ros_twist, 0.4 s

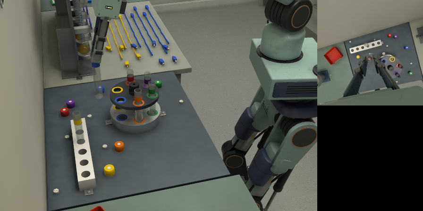R 610 170 333, 26 6 -96, 21 -98 -1, 23. Camera 462 1125 853, -2 -80 -59, -100 3 -1

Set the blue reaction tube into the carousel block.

twist: {linear: {x: -0.103, y: -0.156, z: -0.096}, angular: {x: 0.00, y: 0.00, z: 0.00}}
gripper: {position: 0.000}
